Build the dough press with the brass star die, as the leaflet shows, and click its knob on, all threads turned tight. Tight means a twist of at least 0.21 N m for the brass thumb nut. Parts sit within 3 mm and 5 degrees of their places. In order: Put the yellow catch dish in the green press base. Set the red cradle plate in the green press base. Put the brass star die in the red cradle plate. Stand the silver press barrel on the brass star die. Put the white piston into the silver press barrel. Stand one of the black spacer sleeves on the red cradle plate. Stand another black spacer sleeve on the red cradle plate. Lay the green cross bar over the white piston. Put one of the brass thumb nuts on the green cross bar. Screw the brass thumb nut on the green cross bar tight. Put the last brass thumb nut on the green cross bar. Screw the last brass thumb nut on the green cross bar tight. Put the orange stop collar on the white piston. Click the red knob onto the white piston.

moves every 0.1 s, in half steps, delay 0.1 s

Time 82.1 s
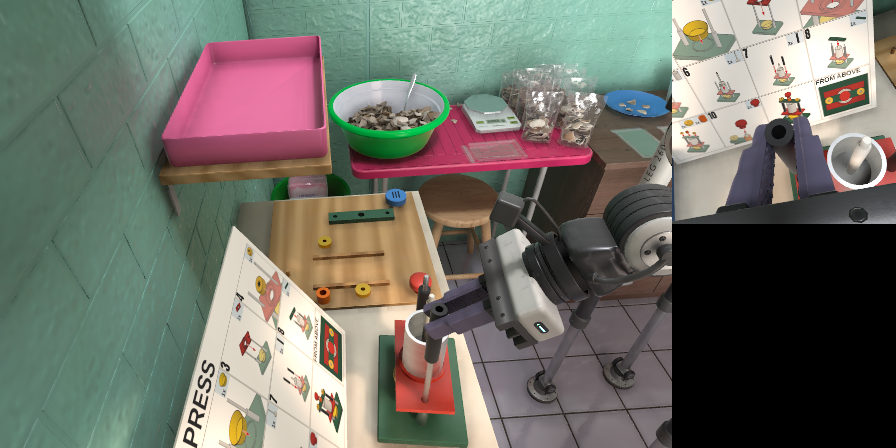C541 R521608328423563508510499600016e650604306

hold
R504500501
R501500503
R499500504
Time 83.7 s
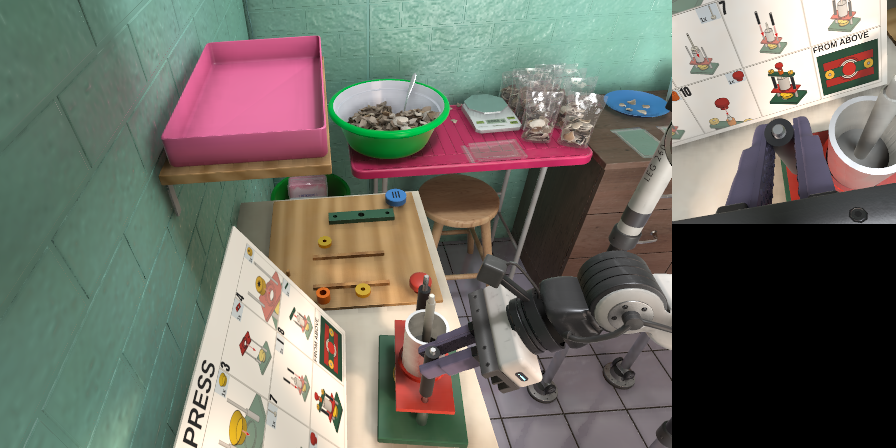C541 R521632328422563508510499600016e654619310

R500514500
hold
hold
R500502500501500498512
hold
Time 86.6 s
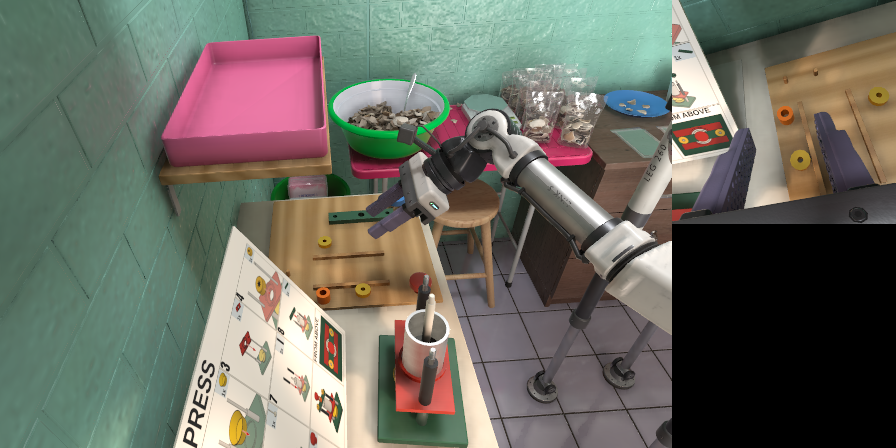C541 R510628397425566500500500600046e594603319

R515552598500498500500
R517554599500498500500
R517556599
R517558597501498498500
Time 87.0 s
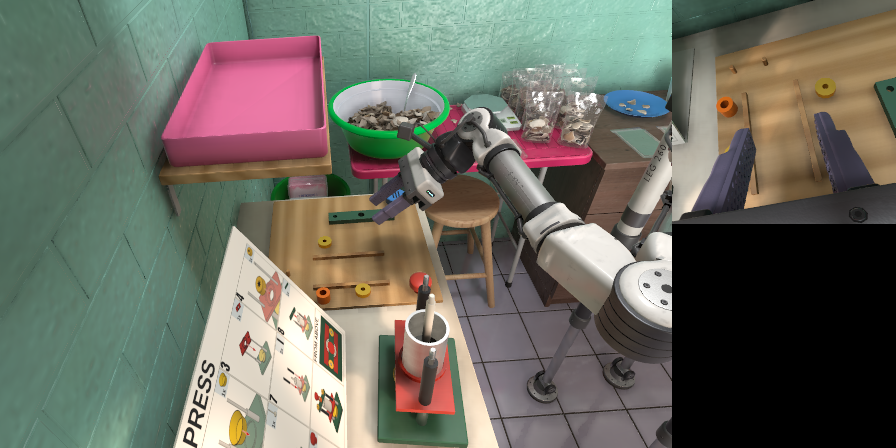C541 R513639418425566499498500600046e577608333

R519558598499496497500e431524587
R519558598e429490597
R518552591500498500500e435462593
R514544579500498500500e447466585
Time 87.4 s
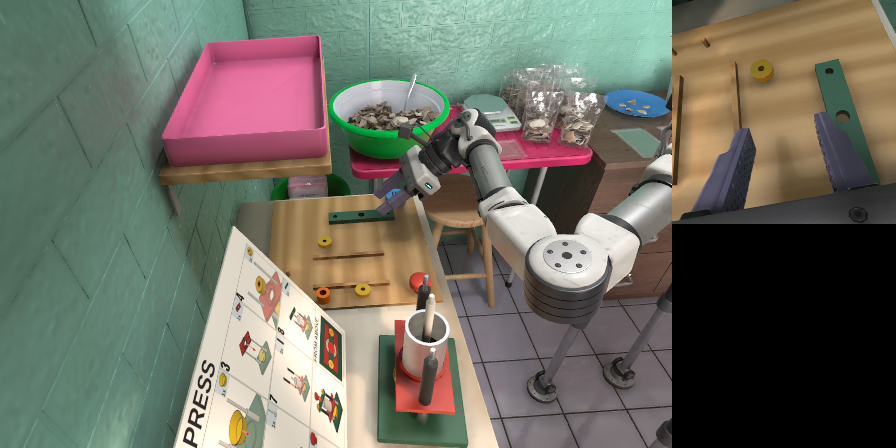C541 R517651439425567497496500600046e562608352

R510532556e466482564
R506516528e485494533
Re497498507
hold
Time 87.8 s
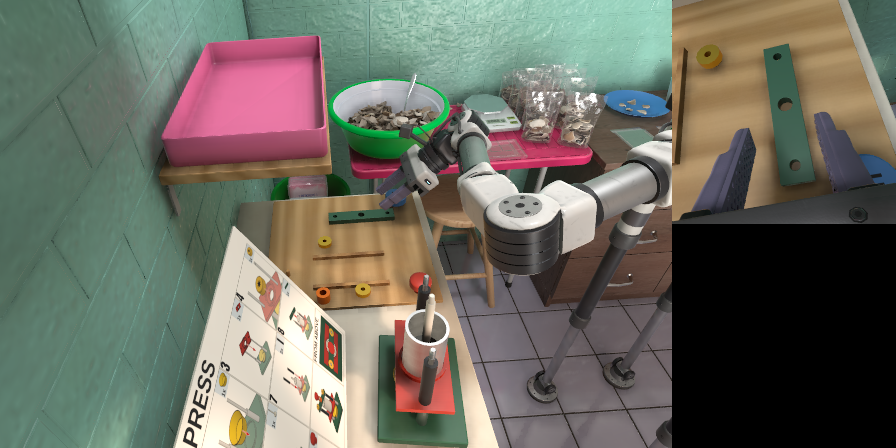C541 R519656448426567496495500600046e558605361

hold
R487520499
R475540497500502500500
R469550496
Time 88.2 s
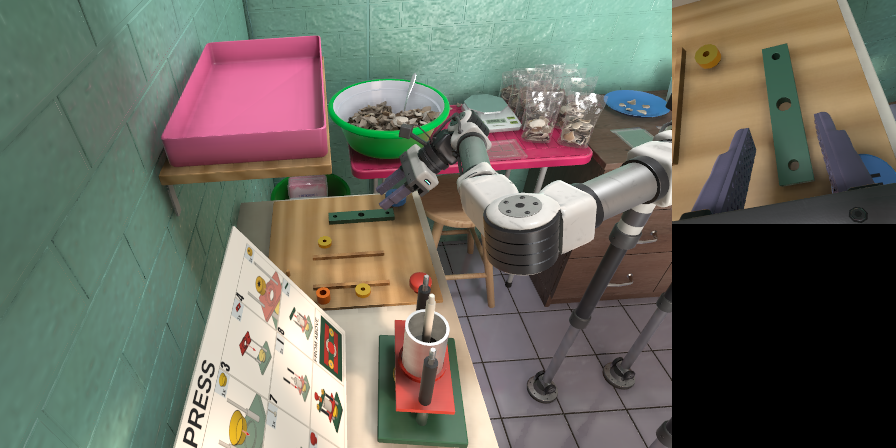C541 R517659448426567496495500600046e558607360

R473544498
R480528501
R489514500
hold
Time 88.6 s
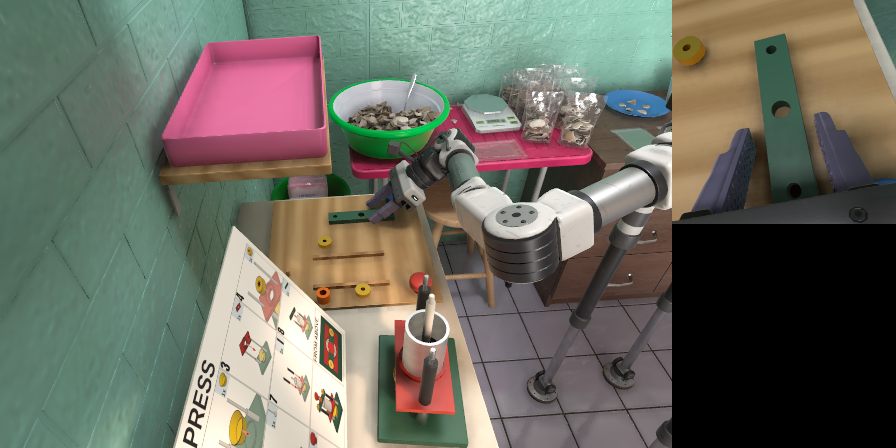C541 R512667448426567497496500600046e559610361

hold
R500500500500500500474
hold
hold
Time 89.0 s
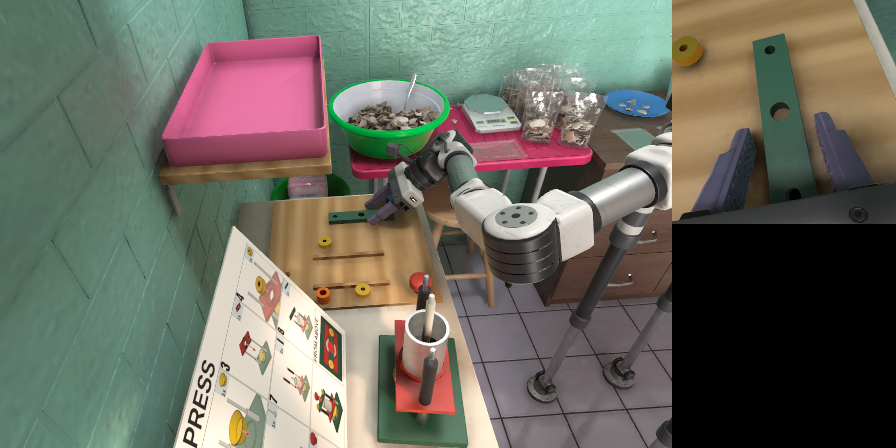C541 R512667448426567497496500600045e559610361

hold
hold
hold
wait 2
R500466496500502500500
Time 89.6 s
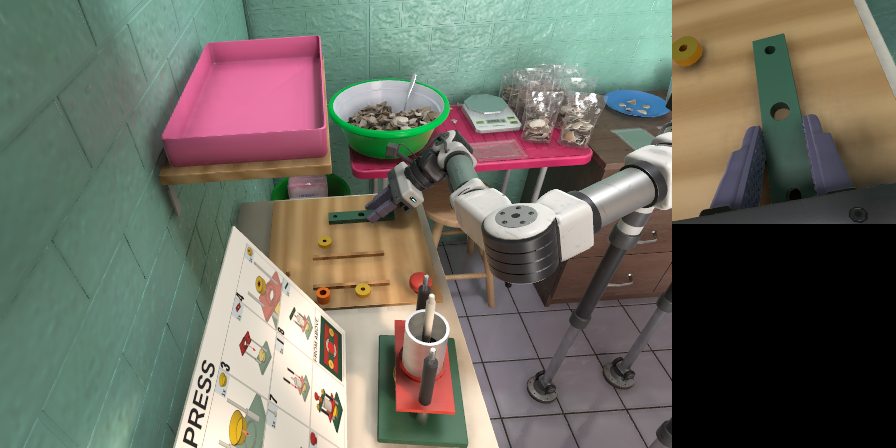C541 R512667448426567497496500600030e559610361

R500432489500508500500e505456470
R497410471502518501500e522438440
R497414454502530501500e544436410
R493422441500536500500e562432391
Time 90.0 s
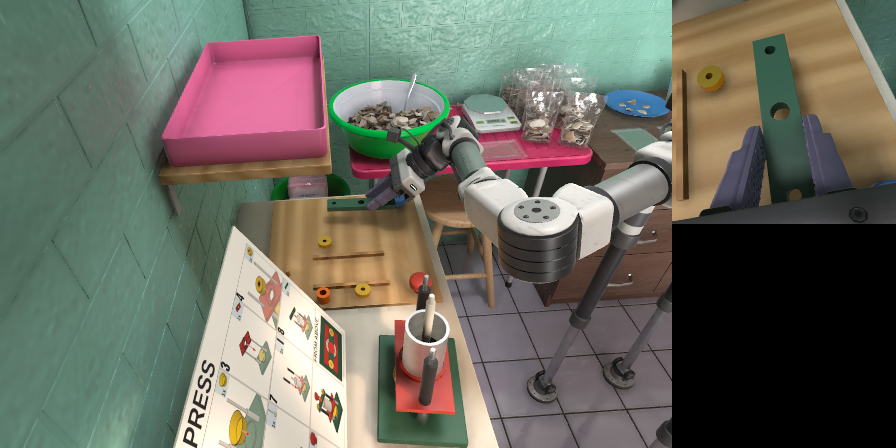C541 R512652443426567507509500600030e563599349

R495428438499540502500
R496430438499540502500
R496430438499540502500
R496430438499540502500e597428424
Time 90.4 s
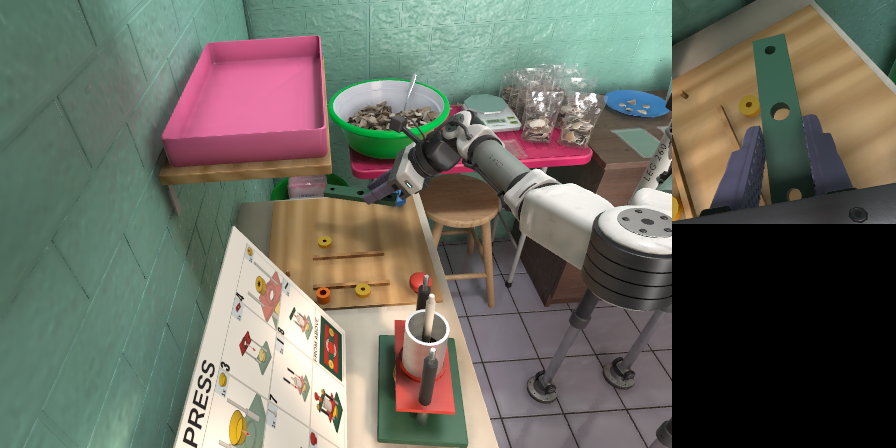C541 R511637430431567527537500593030e581586328

R497432437500540500500
R498434435500540500500
R498434435502540501500
R497436430502538501500
